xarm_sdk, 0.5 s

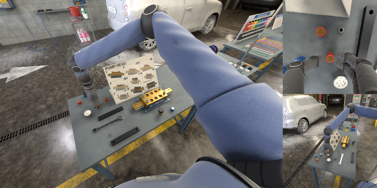R 723 171 37, 0 0 -100, -96 -28 0, 38, tips 0 -31 177, 15 30 178, -15 29 178. Base. Head -15 46. Camera 136 -22 696, 67 -18 -72, -26 -97 0
arm.set_servo_cartesian([723.5, 170.6, 37.5, 179.9, 0.1, -73.9])
arm.set_gripper_position(212)
arm.move_thumb(0.0, -31.1, 176.8)
arm.move_index(15.2, 29.6, 178.0)
arm.move_middle(-15.2, 29.2, 177.9)
base.move(0.0, 0.0, 0.0)
head.move(-14.9, 46.1)

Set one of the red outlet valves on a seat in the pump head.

arm.set_servo_cartesian([723.1, 170.4, 35.9, 180.0, 0.0, -73.8])
arm.set_gripper_position(151)
arm.move_thumb(0.0, -24.4, 176.8)
arm.move_index(15.2, 24.6, 178.0)
arm.move_middle(-15.2, 24.2, 177.9)
